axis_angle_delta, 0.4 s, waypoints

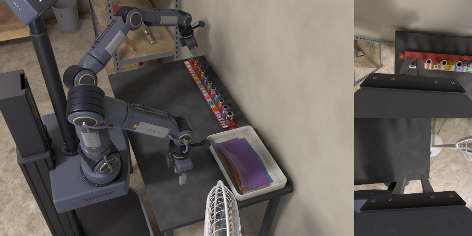R 309 -323 169, 0 0 -100, -1 -100 0, 40. L 658 460 77, 27 0 -96, 0 -100 0, 17. Base. Camera 44 -1061 1225, 23 67 -70, 94 -33 0

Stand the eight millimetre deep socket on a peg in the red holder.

right position: 0.0 0.0 0.0; rotation: 0.68 0.10 -0.73 0.7
left position: -0.1 -0.1 -0.6; rotation: -0.05 -1.00 0.04 0.2; gripper: 0.8
base: 0.0 0.0 0.0
